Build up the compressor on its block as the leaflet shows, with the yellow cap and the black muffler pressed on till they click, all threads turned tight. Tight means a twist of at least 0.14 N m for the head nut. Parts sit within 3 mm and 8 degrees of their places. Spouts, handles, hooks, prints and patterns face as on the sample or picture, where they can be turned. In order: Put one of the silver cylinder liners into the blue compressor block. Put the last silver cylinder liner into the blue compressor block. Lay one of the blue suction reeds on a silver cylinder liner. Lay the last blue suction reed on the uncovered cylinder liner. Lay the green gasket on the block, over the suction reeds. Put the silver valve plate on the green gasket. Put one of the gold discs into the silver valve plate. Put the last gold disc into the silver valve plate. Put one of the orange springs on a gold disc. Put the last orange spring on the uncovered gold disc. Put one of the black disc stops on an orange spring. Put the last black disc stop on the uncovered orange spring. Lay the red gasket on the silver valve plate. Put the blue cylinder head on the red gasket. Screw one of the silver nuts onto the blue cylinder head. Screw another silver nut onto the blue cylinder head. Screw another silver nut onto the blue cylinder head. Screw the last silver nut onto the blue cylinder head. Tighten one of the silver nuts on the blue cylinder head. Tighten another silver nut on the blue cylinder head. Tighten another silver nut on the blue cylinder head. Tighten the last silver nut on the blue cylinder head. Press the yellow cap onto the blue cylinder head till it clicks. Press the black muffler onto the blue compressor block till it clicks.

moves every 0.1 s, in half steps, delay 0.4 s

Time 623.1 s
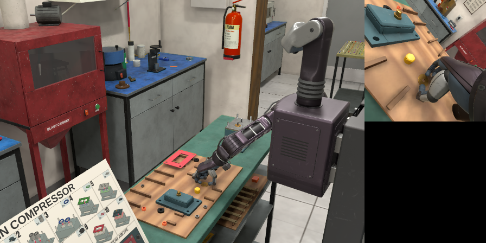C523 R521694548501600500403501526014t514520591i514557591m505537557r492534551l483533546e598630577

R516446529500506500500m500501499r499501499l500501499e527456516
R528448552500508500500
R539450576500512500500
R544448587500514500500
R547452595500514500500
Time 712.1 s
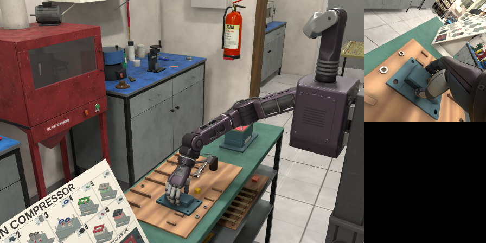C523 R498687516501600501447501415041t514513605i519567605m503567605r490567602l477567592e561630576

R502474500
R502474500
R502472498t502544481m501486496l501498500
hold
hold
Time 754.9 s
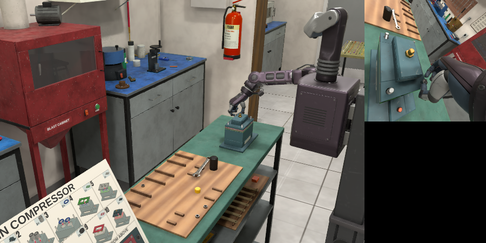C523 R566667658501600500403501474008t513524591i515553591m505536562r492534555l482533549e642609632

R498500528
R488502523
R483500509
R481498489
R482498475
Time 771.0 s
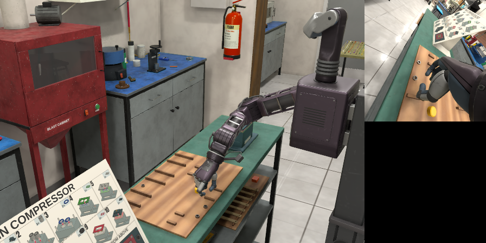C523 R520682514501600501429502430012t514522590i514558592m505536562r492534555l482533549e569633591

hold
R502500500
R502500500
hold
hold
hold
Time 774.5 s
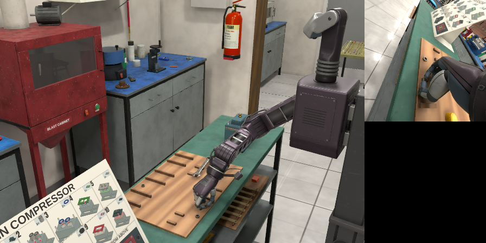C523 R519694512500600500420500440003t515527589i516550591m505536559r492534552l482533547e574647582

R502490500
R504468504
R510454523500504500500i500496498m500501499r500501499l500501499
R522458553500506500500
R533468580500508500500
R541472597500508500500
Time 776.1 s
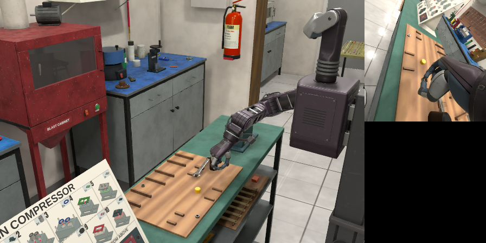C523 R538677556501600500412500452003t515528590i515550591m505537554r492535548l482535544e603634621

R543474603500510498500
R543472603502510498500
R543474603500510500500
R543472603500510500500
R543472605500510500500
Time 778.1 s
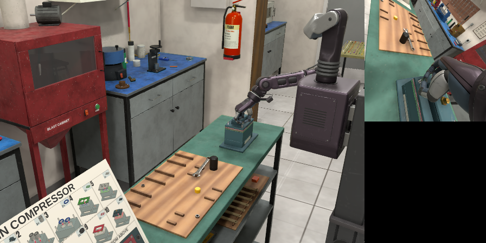C523 R567663626501600500404501474003t515528590i515550591m505537554r492535548l482535544e654607630

R498500498t501503500i501495498
R498504498
R498508498
R498512496502502500500
R498512496
R498512498
R500512498500500498500
hold
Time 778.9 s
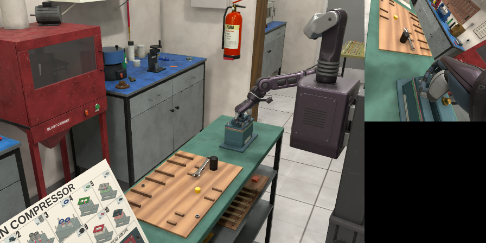C523 R567665626501600500403501474003t515527591i515549591m505537554r492535548l482535544e653608630

hold
hold
R503498492t500503499i501497498
R505496488500498502500t500501500i500499500
R512496493504498502500t500498500i500501500
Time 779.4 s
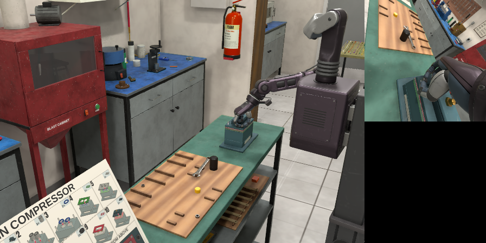C523 R566667626501600500403501474003t515527591i515549591m505537554r492535548l482535544e652609630

R516498503508500503500t500497500i499502500
R511500515510500503500t500498500i500501499
R501502522508500503500
R489502521510500501500i501496498
R483502509510500501500i501494498
R479500491510500503500
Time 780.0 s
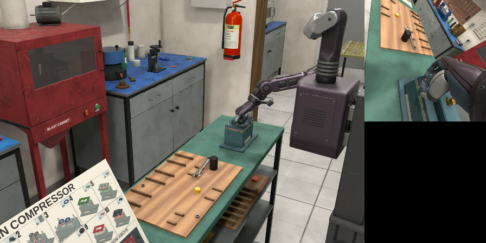C523 R568666626500600504403501474008t515526591i514555593m505537554r492535548l482535544e655608629

R482500477508500503500i500499500
R492500470506500502500i500502500m500499503r500500502l500500501
R502500468m500499504l500500502
R510498473502500500500
R515498485t503504498r500500502
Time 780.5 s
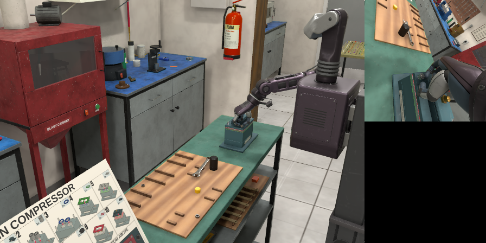C523 R565667628498599512404501474006t515525591i515551591m505538554r492535548l482535544e653609630

R518498505502500500500
R517500519t500501499m500500502l500500501
R508500528502500502500m500500503r500500502l501498503
R496500528i499499500m500500503
R488502525
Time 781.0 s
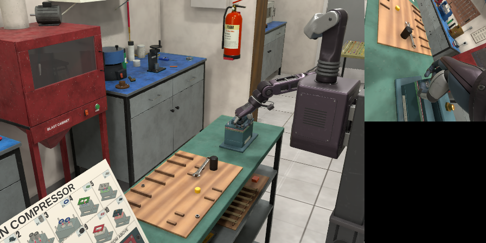C523 R567667624497599514404501474006t515526591i515553591m505536558r492535551l482535545e655608629

R481502511i500495499r500500501l500500502
R480504493502502500500m500500502l500500501
R481504479i500499500r500499501
R490502469502500500500i500501500
R502500466m500501502
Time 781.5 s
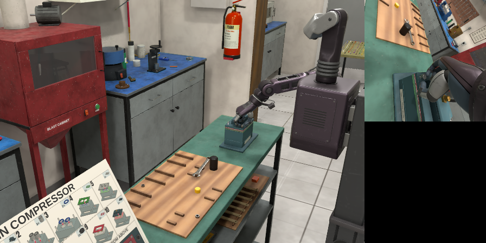C523 R567666629496599515404500474006t515526590i515554592m505536560r492535553l482533548e655608629

R512500471m500501500
R515500481502500500500t504503499
R516500503
R515500519t500501500r500500501
R508500528t499500500l500500501
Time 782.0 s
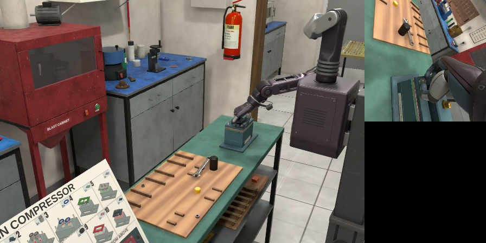C523 R566667625496599516403500474008t513524591i515553591m505537562r492534554l482533549e654609630

R498500528m500499501
R488502523i500496499
R481500511i500495499
R480502497
R481504483
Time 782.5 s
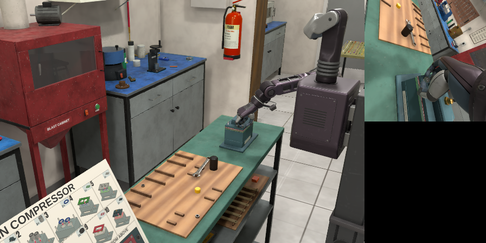C523 R568667627496598517403501474008t515526590i515557592m505537562r492534555l482533550e656608629

R488504471i500501500m499501502
R500500468i500501500
R510498471m500501500
R515498485t502504498
R516500505
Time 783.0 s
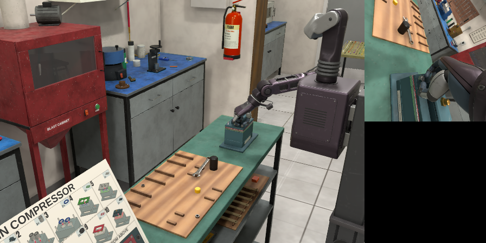C523 R565667627496598518403501474007t513524591i515552591m505536562r492534555l482533550e653609630

R517500519t501500500
R508500526t500499500
R498500528
R488502523i500496499
R481500511i500495499
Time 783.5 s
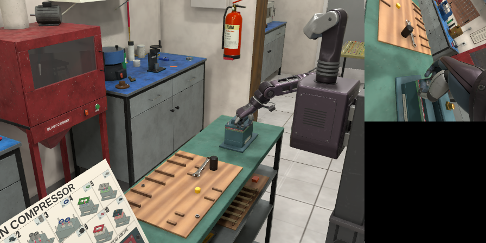C523 R568667625496598517403501474006t515527590i515553591m505537562r492534555l482533550e656608629

R478500497i500496499m500500502
R481504483500500500500
R490504471i500500499
R500500468i500501500
R510500471t502503500
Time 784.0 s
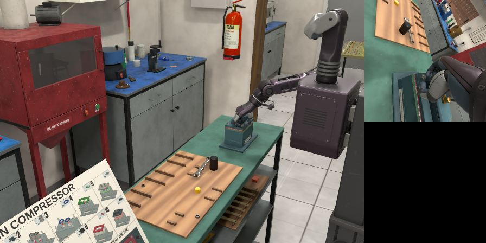C523 R566666629496598518403501474007t515525590i515553592m505537561r492534555l482533550e654609629

R515498485t502503499
R518500505
R515500519t500501500
R508500528
R496500528t499500500
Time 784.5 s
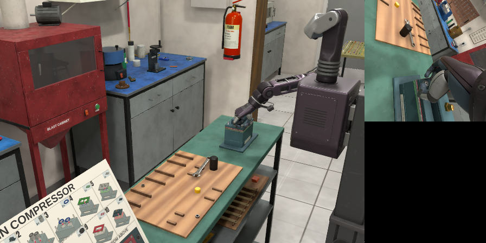C523 R566667624496598518403500474007t514525591i515553591m505537563r492534555l482533550e655609629

R488502525i500496499
R481502511i500495499
R478500499i500496499
R479504485
R488504473i500500499
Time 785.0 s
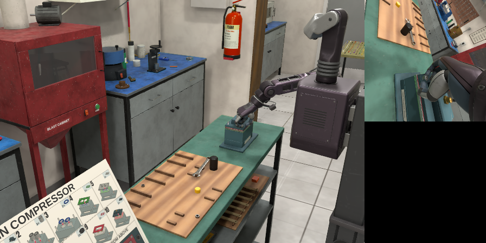C523 R568667627496598517404500474008t515526591i515557593m505537563r492534555l482533550e656608629

R500500468i500501500
R512498471t503502499
R515498481t504503499
R516498503t502503499
R515500519t501501500
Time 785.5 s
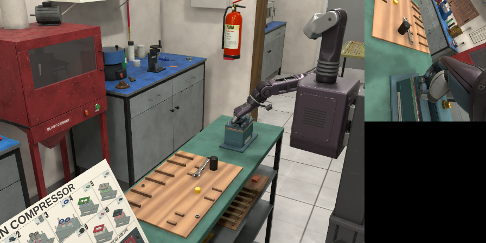C523 R565667627496598518403501474008t511523591i515552591m505537563r492534555l482533550e654610630

R508500528t499500500
R498500528
R488502525
R481502511i500495499
R478500499
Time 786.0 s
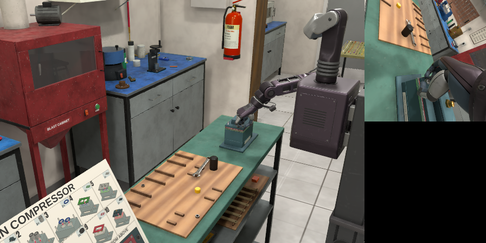C523 R568667625495598517404500473007t515526590i515555592m505537563r492534555l482533550e657608629

R479504485
R488504475i500501500
R500500468t501501500i500501500
R512498471t503503499
R515498483t503504498
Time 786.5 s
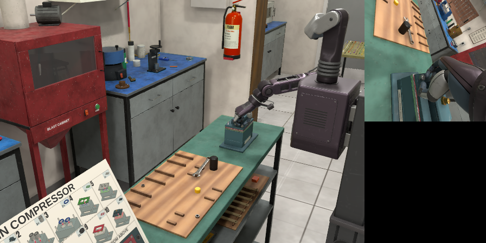C523 R566667628496598518403500474006t514526591i515552592m505536562r492534555l482533550e653610630

R518500503
R515502519t500501500
R508500528
R496500528
R486500523t500499500e486496505
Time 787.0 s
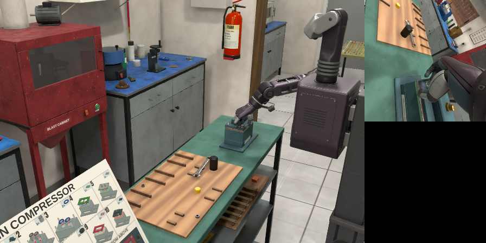C523 R567667624496598518403501474006t515526590i515553592m505537563r492534555l482533550e656609629

R483500513i500496499
R485500511i500496499
Ri500498499
Ri500500499
Ri500501500
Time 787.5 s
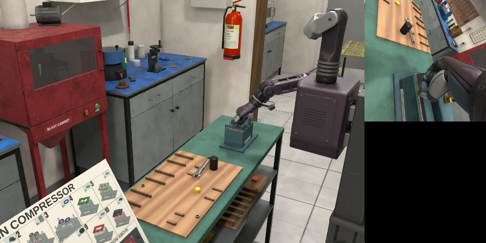C523 R567667628496598518404500473007t515526590i515555592m506536561r492534555l482533550e655608629

Rm499501504
R494506494
R489506485m499501505
R488506475m500501505
R496502470
R506498470m500500499
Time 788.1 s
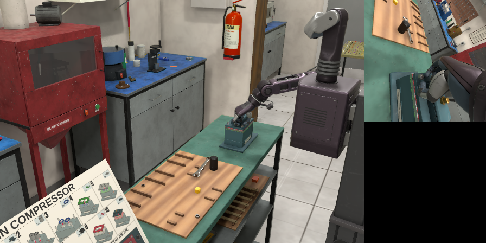C523 R566667629495598518403500474006t515526590i515553591m505536560r492534555l482533550e654609630

R512498475t502503499
R516498493
R517500513
R512500523
R502500528
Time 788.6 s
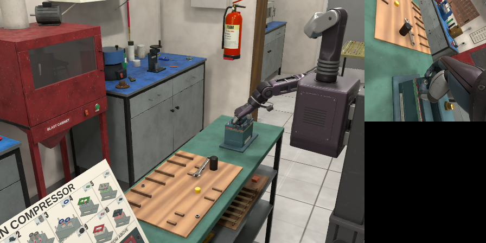C523 R566667624496598518403500474008t514524591i515553591m505537564r492534555l482533550e654609629

R492500529t500499500
R483502517i500496499
R480500505i500496499
R478502494i500496499m501500502
R483504481i500499500
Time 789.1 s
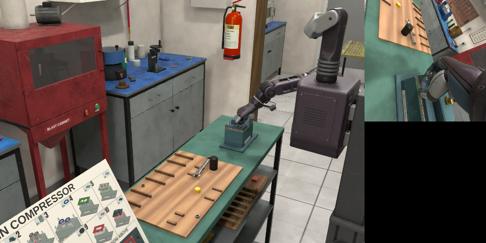C523 R568667628496598517404500474008t515526590i515557592m505537563r492534555l482533550e656608629

R494502470
R506500470t501502500i500501500
R512498477t501503499
R516498495t501504499m499500500
R519500513t500501499
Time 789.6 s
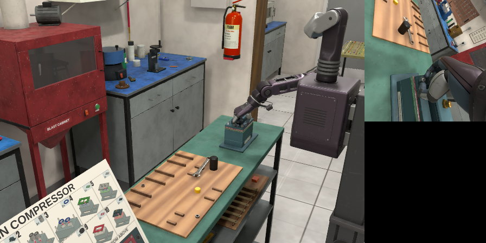C523 R565667627496598518403501474008t513523591i515552592m506536563r492534555l482533550e653609630

R514500523
R502500528
R490500529
R483502519i500495499
R480500503i500495499
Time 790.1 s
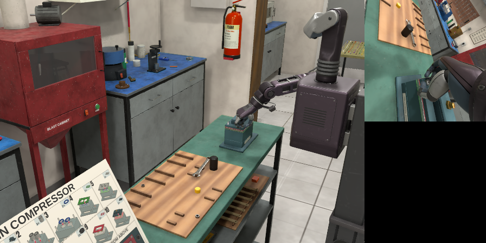C523 R568667625496598517404500474006t515526590i515554592m505536563r492534555l482533550e657608629

R478500494i500496499
R483504481i500498499m500501502
R492502472i500501500
R504498470t501502500i500501500
R512498477
